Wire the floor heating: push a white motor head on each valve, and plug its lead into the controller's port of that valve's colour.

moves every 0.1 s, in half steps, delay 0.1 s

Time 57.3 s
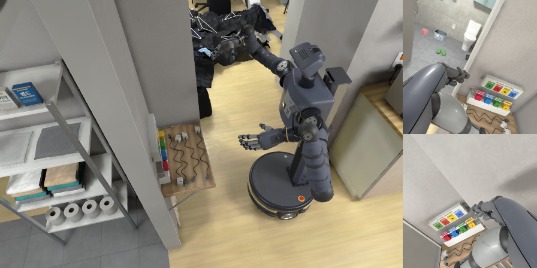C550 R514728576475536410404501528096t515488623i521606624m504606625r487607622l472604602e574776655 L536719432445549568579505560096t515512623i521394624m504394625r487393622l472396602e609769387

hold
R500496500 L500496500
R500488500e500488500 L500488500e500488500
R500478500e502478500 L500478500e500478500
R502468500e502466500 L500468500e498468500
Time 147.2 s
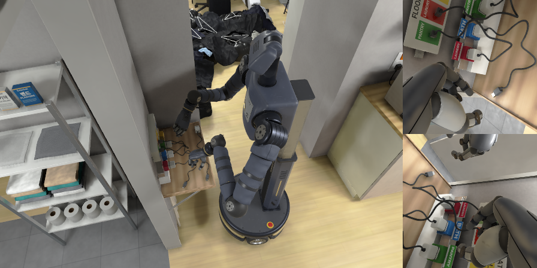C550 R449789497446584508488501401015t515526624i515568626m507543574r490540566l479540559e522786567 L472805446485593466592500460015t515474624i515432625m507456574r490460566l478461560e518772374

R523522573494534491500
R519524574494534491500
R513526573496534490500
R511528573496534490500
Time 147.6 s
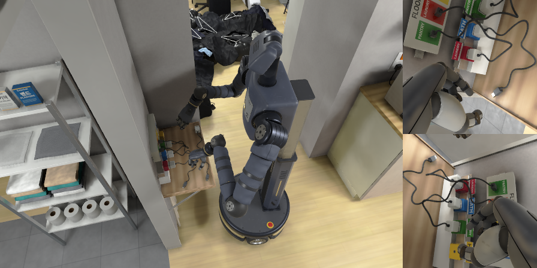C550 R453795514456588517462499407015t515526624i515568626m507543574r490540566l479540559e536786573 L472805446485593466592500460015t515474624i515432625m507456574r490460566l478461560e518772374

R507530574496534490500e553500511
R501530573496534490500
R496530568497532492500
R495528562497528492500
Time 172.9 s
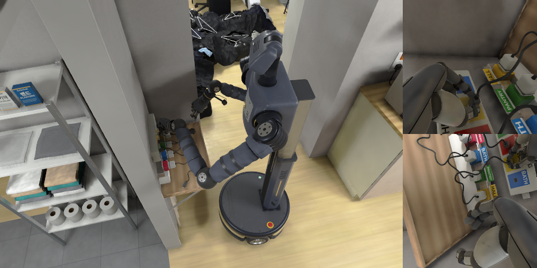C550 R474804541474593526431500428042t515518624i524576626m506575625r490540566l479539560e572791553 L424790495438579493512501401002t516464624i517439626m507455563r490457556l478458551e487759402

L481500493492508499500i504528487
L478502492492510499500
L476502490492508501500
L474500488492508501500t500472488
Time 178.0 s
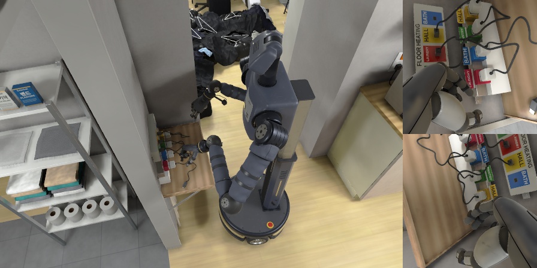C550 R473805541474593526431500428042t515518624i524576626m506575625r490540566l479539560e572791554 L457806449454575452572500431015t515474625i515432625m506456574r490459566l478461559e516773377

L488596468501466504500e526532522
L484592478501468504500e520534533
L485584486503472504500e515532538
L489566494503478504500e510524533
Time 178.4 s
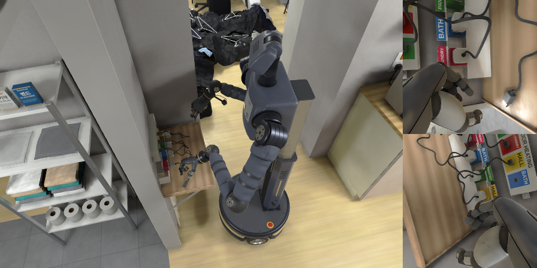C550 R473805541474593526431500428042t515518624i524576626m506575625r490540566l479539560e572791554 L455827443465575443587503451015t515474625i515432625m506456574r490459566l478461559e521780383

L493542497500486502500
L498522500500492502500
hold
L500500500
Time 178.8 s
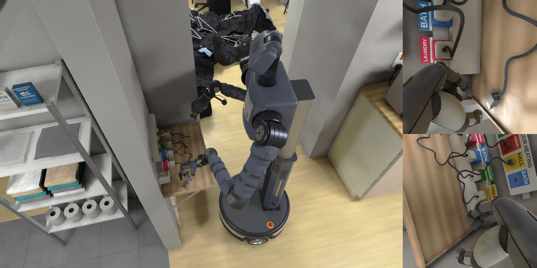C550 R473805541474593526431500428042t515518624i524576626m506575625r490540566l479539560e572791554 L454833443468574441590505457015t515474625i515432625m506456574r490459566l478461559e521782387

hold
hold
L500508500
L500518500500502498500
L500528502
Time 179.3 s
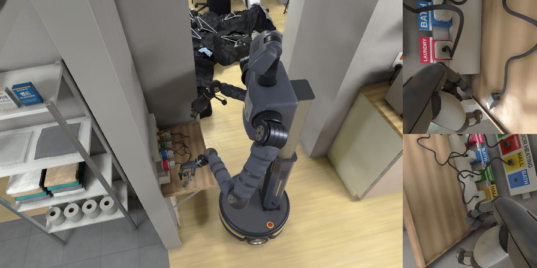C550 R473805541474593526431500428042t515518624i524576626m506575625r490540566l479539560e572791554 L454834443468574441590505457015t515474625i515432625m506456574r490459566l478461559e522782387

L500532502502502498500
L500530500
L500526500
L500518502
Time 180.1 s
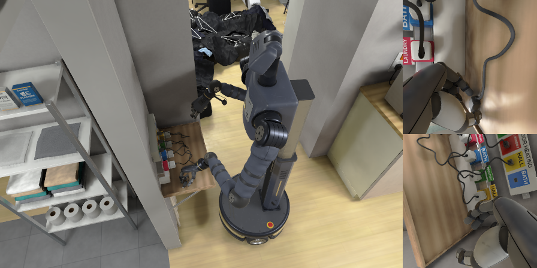C550 R473805541474593526431500428042t515518624i524576626m506575625r490540566l479539560e572791554 L454842443468575442590504456015t514474624i515432625m506456574r490459566l478461559e523784390

Lt501494500i500505500
hold
Li500505500
Lt501494500i500506500
Lt502494500i501505500
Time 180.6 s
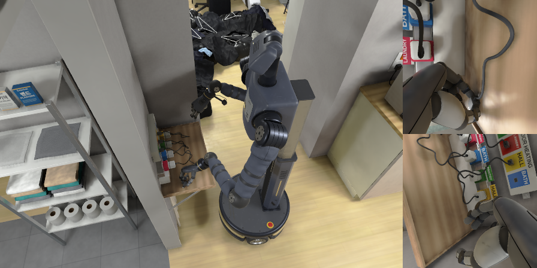C550 R473805541474593526431500428042t515518624i524576626m506575625r490540566l479539560e572791554 L454843443469575442590504456007t513469625i515438626m506456574r490459566l478461559e523784389

Lt502494500i501506500
Lt502494498i501505498r500500499
Lt503487495i502513495m500500497r500500497l501499498
Lt503480492i503519492
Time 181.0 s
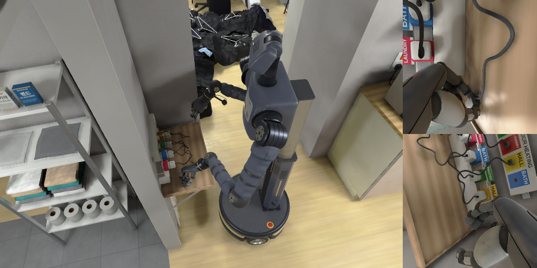C550 R473805541474593526431500428042t515518624i524576626m506575625r490540566l479539560e572791554 L454843443468575442590504456004t514467625i516440625m506456574r490459565l479461559e523784389

Lt503485495i502513495m500500497r500500497l501499497
L502498502t502491498i501508498m500500497r500500497
L509490503500502500500m500500497l500500498
L524476508500506500500m500500497r500500497l500500498
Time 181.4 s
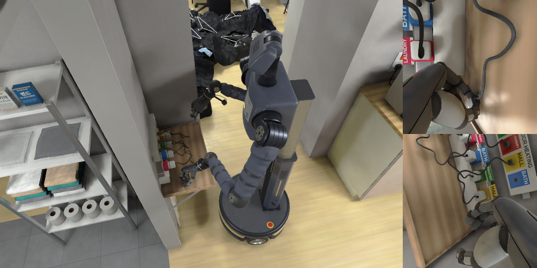C550 R473805541474593526431500428042t515518624i524576626m506575625r490540566l479539560e572791553 L455842444468575442589504455004t514467624i516440626m507456570r490459562l479460556e523784389

L541460515500510500500m500500497l500500498e506492479
L555448523500514500500
L563440536500518500500t502489497i502510497m500500497r500499497l500499498
L567438545498522500500t502487496i502512496m500500497l500499498
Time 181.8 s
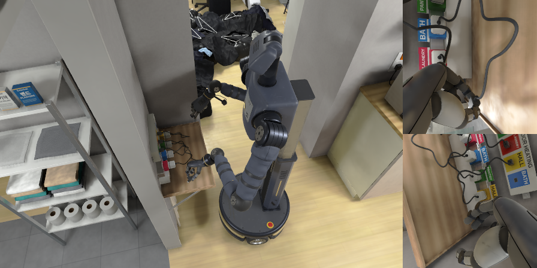C550 R473805541474593526431500428042t515518624i524576626m506575625r490540566l479539560e572791554 L466831449462575446584504446004t514467625i516440626m507456567r490459559l479460554e526783385

L563438556498522500500t502485495i502514495l500499498
L554440564500522500500t502484494i502516494m500499497r500499498l500499498e492508522
L545440571500522498500t502482494i503517493e482510536
L532438576498522498500t503480493i504519492e476512549
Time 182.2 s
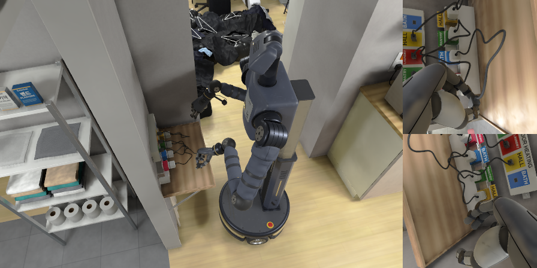C550 R473805541474593526431500428042t515518624i524576626m506575625r490540566l479539560e572791554 L478817463453575453573504432004t514467624i516441625m507455563r490458556l478458551e525784389

L518440580498522500500t503483494i503516494r499499499e470512560
L504442582500522500500t502489497i501510497e460506564
L486442584500522500500t501491497i499508497e455498567
L469446581500522500500e450490564
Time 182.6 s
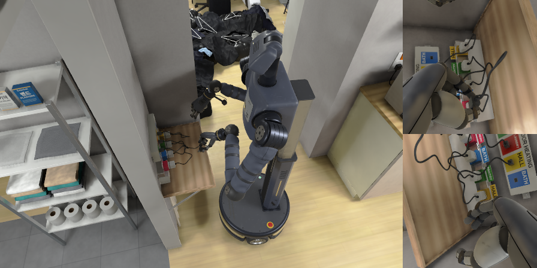C550 R473804541474593526431500428042t515518624i524576626m506575625r490540566l479539560e572791554 L479804482446575461561503421005t514467624i516440626m507455562r490457556l478458551e516786403

L457450577500522498500t502491498e447482558
L443456571500522498500e446476548
L432460565502522500500t502490497i502510497e446468538
L423464558502522500500t502487496i502512496
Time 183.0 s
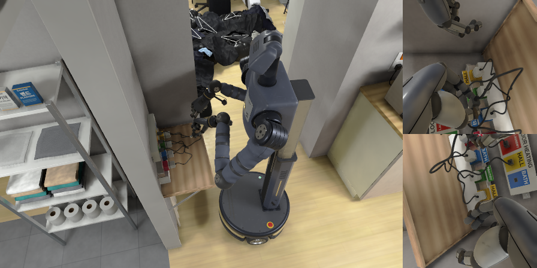C550 R473805541474593526431500428042t515518624i524576626m506575625r490540566l479539560e572791553 L466794498441575470547502412005t514467624i516440625m507455562r489457556l478458551e504780414

L415468549502522500500t502485495i502513495
L410476542502522500500t502484495i502516495
L405484535500524500500t502482494i503517494
L403492525500522500500t502480493i503519493
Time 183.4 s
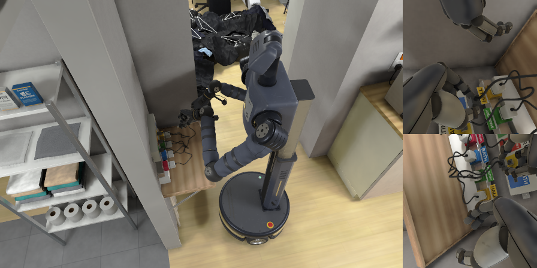C550 R473805541474593526431500428042t515518624i524576626m506575625r490540566l479539560e572791553 L447788509437575481531501405004t514467624i516440625m507455562r489457556l478458551e494771419

L407498514502520500500t503480493
L418506506502518500500
L433510500502514500500
L452510494500510502500
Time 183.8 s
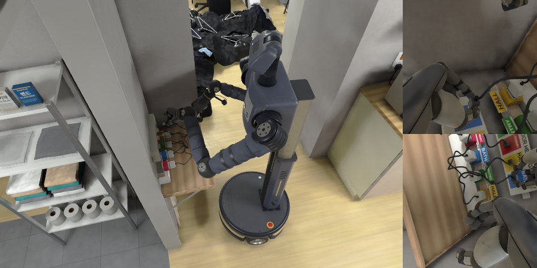C550 R473805541474593526431500428042t515518624i524576626m506575625r490540566l479539560e572791553 L429789512435576490518502402004t514466624i516440625m507455562r489457556l478458551e488764419

L470508493
L485506497t503484495i503516494
L496502499502500500500t502490497i502511496
L500500500t502492498i501509497
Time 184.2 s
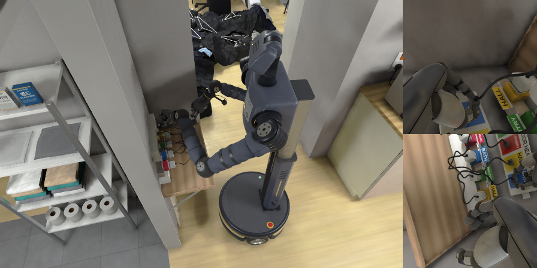C550 R473805541474593526431500428042t515518624i524576626m506575625r490540566l479539560e572791553 L424790511435575491516502401004t514467624i516440625m507455562r489457556l478458551e487763418

hold
hold
Lt501490497i501508497
L498500500
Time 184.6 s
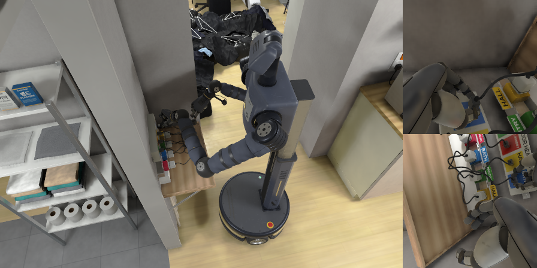C550 R473805541474593526431500428042t515518624i524576626m506575625r490540566l479539560e572791554 L424790511435575491516502401005t514467624i516440625m507455562r489457556l478458551e487763418

L496502499504496499500
L496502499506492499500
L496502499504494499500
L496500499502496502500
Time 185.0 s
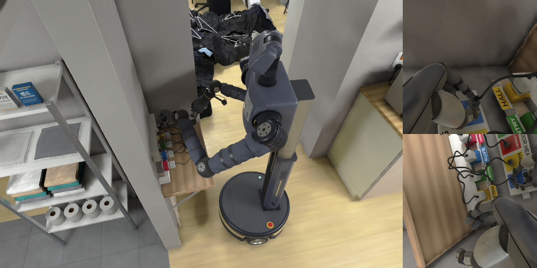C550 R473805541474593526431500428042t515518624i524576626m506575625r490540566l479539560e572791554 L424791511435576491520505402005t514467624i516440625m507455562r489457556l478458551e488764418

L494500499
L494500499500500500500
L491500497
L489500496
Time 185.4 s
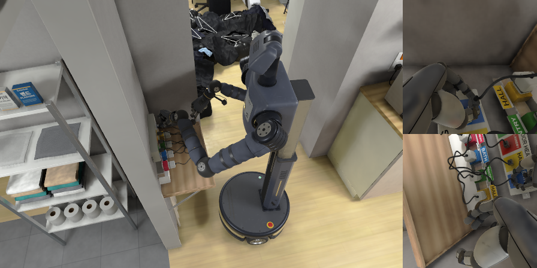C550 R473805541474593526431500428042t515518624i524576626m506575625r490540566l479539560e572791554 L422791511435576491520505402005t514467624i516440625m507455562r489457556l478458551e488764419

L489500496498504500500
L493498497
L495500497498502500500i502510497
Lt501488496i502512496
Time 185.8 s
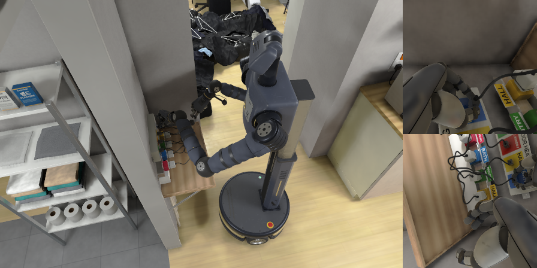C550 R474805541474593526431500428042t515518624i524576626m506575625r490540566l479539560e572791554 L421790510435575491518504402005t514467624i516440625m507455562r489457556l478458551e487763418

Lt501486496i502514496
Lt501485495i502516494
L493500497498502498500t502477491i504523490m500500501
L489500496494506499500t503473489i505527488
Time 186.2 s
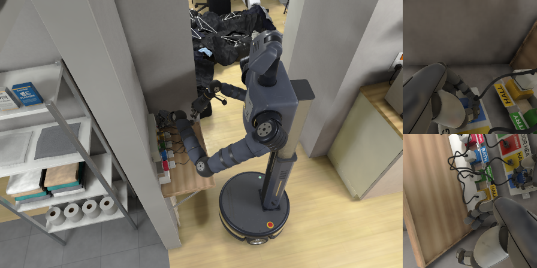C550 R474805541474593526431500428042t515518624i524576626m506575625r490540566l479539560e572791553 L421791510435576491517503402004t514466624i516441625m507455562r489457556l478458551e486762418

L485500495492508499500
L481500493492508499500
L478500492492508499500
L476500490492508499500
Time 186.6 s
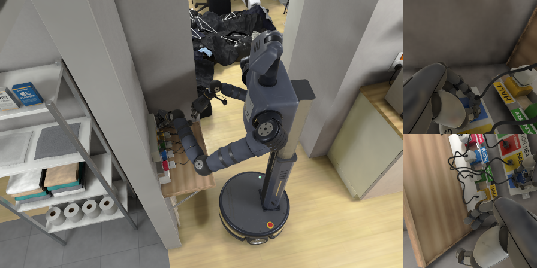C550 R474804541473593526431500428042t515518624i524576626m506575625r490540566l479539560e572791553 L419790510435576491511498401004t517466624i517441625m507455563r489457556l478458551e484759418

L474502488492508499500e485474497
L469502487492508499500
L469504487494506501500
Lt497474489m500500499
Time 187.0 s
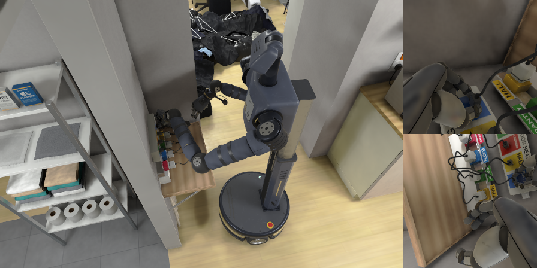C550 R474804541473593526431500428042t515518624i524576626m506575625r490540566l479539560e572791553 L418790510436576492504493400003t519466624i517441625m507455563r489457556l478458551e482755418

Lt499473489
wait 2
L484502491
L491502494
L495502497500500500500
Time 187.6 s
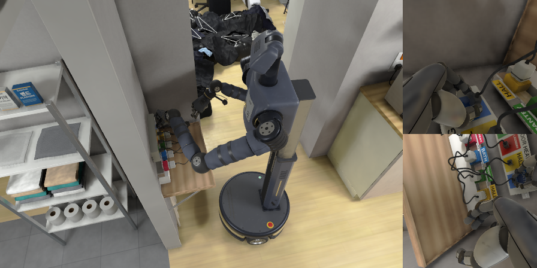C550 R474804541473593526431500428042t515518624i524576626m506575625r490540566l479539560e572791553 L418790510435576492504493400003t520465624i517440625m507455562r489457556l478458551e482755418

L500502500
L502500500
L502500500
hold
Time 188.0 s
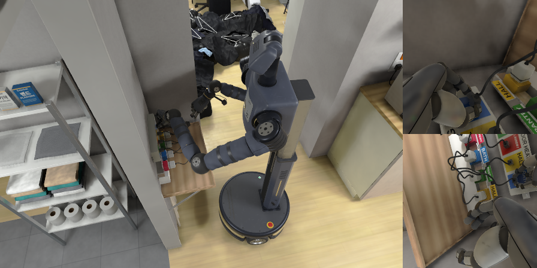C550 R473805541474593526431500428042t515518624i524576626m506575625r490540566l479539560e572791553 L418790510435576492504493400003t518465624i516440625m507455562r489457556l478458551e482755418

L502500500t500476490i504524489
Lt499485495i502516494
Lt500488496i502513496
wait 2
Lt500494498i501507498
Lt499500500i500501500
Lt500501500i500499500
Lt500502500i499497500
Lt500503500i499496500
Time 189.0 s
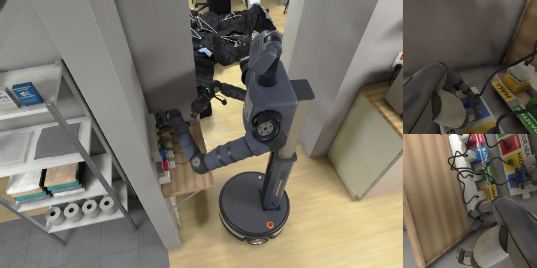C550 R473805541474593526431500428042t515518624i524576626m506575625r490540566l479539560e572791553 L419790510435576492504493400007t518468624i516438626m507455562r489457556l478458551e482755418

Lt499506500i499494500m500500502r500501502l500501501
Lm500503504r501503503l501503503
Lt498504500m500501506r500502506l500501504
Lt498501500m499501508r500501504l501501503
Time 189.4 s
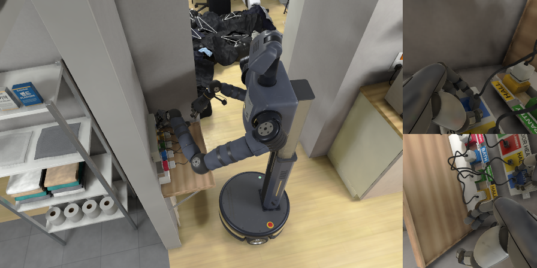C550 R473805541474593526431500428042t515518624i524576626m506575625r490540566l479539560e572791553 L419790510435576492504493400015t517474625i515432626m507457566r490460559l478461553e482755418

Ll500499504
Lm500500505r500500502l501501505
Lr500500502
L502496502m500500502r500500502
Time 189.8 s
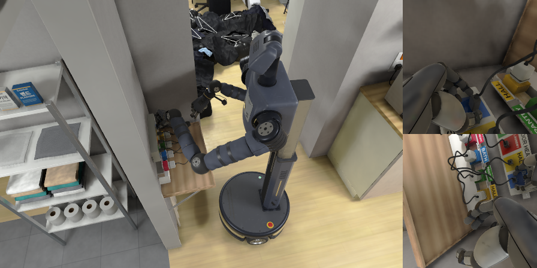C550 R473805541474593526431500428042t515518624i524576626m506575625r490540566l479539560e572791553 L419790510435576492504493400015t515474625i515431626m507457573r490460563l479461559e482755418

L509490503r500500502
L523482502500498500500r500500502
L537474502500492500500r500500502
L555470502500486500500
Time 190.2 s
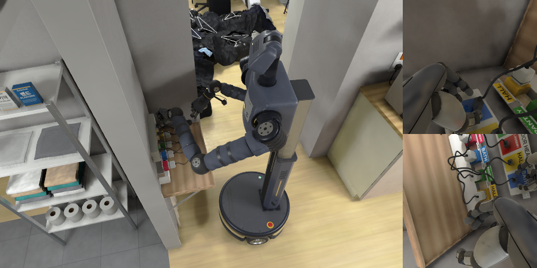C550 R473805541474593526431500428042t515518624i524576626m506575625r490540566l479539560e572791553 L423786510436576490506493400015t515474625i515431626m506457574r490460565l479461559e482755417

L571470502500478500500
L581476500500472500500
L585486499500470500500
L589494497498468500500
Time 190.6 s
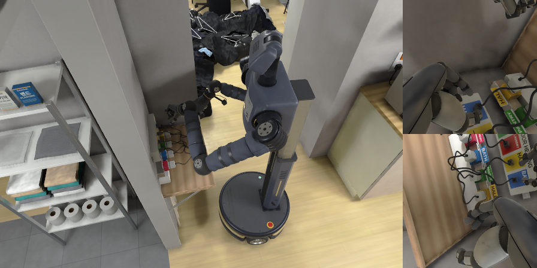C550 R473805541474593526431500428042t515518624i524576626m506575625r490540566l479539560e572791553 L440781510438576479525493403015t515474625i515431626m506457574r490460566l479461559e485760420

L590502492498468498500e518526533
L584508493500470498500e509514531
L576512493500472500500e497496527
L559512492498478500500e492486522
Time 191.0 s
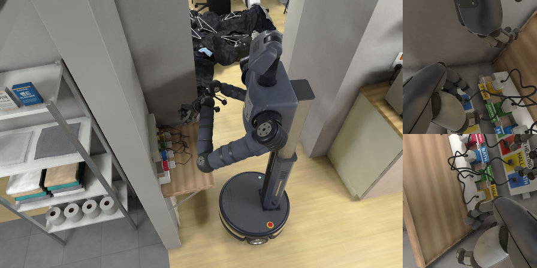C550 R473805541474593526431500428042t515518624i524576626m506575625r490540566l479539560e572791554 L459783508445576466546493412015t515474625i515431626m506457574r490460566l479461559e487763426

L540508495498486500500e493486517
L522504496500492498500e496492511
L508502499500496498500
hold
